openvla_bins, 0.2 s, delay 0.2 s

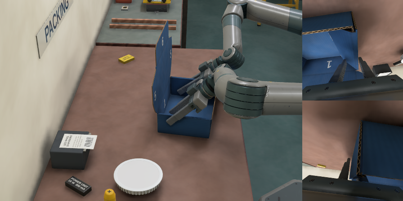R 126 -46 1944, -75 46 48, -20 53 -82, 20. L 76 58 1710, -66 54 53, -20 55 -81, 49. Base. Camera 1041, 0 -84 -54

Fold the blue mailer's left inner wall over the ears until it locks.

128 128 128 128 128 128 40 128 128 128 128 128 128 97 128 128 128
